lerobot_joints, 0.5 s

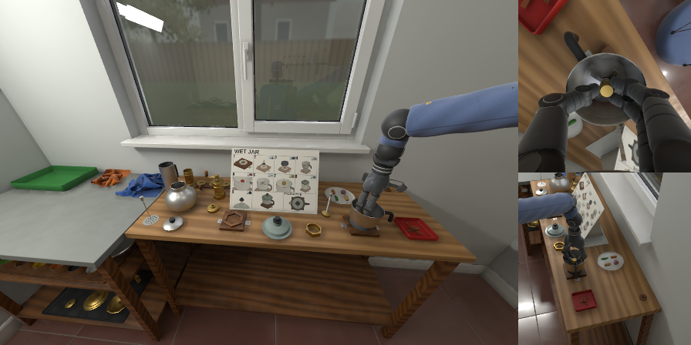R joints -23 124 13 117 -63 21 12, 601 -546 95, -1 0 -100, -51 86 0, 15, tips 0 -19 176, 15 18 178, -15 19 177. Torso joints 525. Base. Camera 143 -23 576, 86 -15 -49, -17 -98 -1
{"j1.pos": -23.1, "j2.pos": 123.7, "j3.pos": 12.6, "j4.pos": 117.1, "j5.pos": -63.2, "j6.pos": 20.8, "j7.pos": 11.8, "grip.pos": 10, "thumb_x.pos": 0.0, "thumb_y.pos": -18.9, "thumb_z.pos": 175.8, "index_x.pos": 15.2, "index_y.pos": 18.3, "index_z.pos": 177.7, "middle_x.pos": -15.2, "middle_y.pos": 18.7, "middle_z.pos": 177.1, "t1.pos": 524.6, "forward.pos": 0.0, "left.pos": 0.0, "turn_left.pos": 0.0}

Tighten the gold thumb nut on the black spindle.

{"j1.pos": -24.5, "j2.pos": 120.6, "j3.pos": 16.8, "j4.pos": 117.1, "j5.pos": -67.8, "j6.pos": 19.5, "j7.pos": 65.9, "grip.pos": 0, "thumb_x.pos": 0.0, "thumb_y.pos": -6.9, "thumb_z.pos": 171.0, "index_x.pos": 15.2, "index_y.pos": 8.1, "index_z.pos": 173.7, "middle_x.pos": -15.2, "middle_y.pos": 9.4, "middle_z.pos": 173.7, "t1.pos": 524.6, "forward.pos": 0.0, "left.pos": 0.0, "turn_left.pos": 0.0}
